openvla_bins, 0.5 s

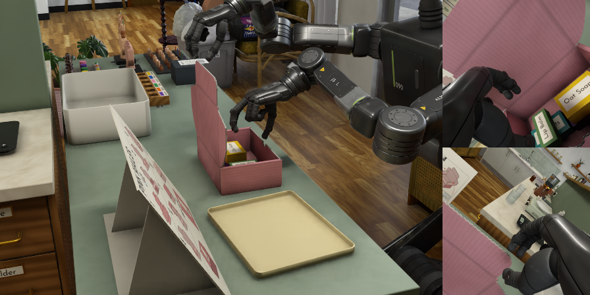R -48 -238 1423, -28 93 23, -85 -13 -51, 25, tips 15 27 124, 24 66 126, 6 67 125, -10 40 67, -21 39 59. L 73 -43 1397, -28 94 22, 94 22 25, 64, tips 15 -7 125, 24 -87 126, 6 -86 125, -10 -40 63, -21 -39 58. Base. Camera 636, -3 -92 -39

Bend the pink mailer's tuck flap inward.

129 161 92 131 156 139 67 128 128 128 128 128 128 128 128 128 128 128 128 128 128 128 143 152 45 135 127 197 171 128 128 128 128 128 128 128 128 128 128 128 129 128 128 129 128 128 128
